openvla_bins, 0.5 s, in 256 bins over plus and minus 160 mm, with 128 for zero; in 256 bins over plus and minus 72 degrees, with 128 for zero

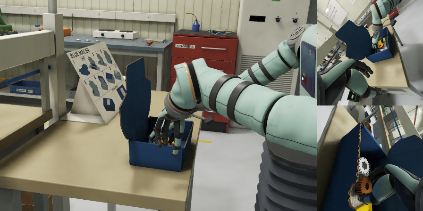R 12 120 1066, -23 80 55, -84 12 -53, 41, tips 13 11 105, 18 65 105, 4 64 106. L 24 94 775, -5 96 29, 46 28 -84, 40, tips 12 -13 105, 18 -66 105, 3 -66 105. Base. Camera 1255, 4 -96 -29

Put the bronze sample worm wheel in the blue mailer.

128 134 130 128 128 128 150 127 103 134 128 144 130 127 141 131 128 128 128 128 128 128 127 128 128 128 128 128 128 128 128 128 128 128 128
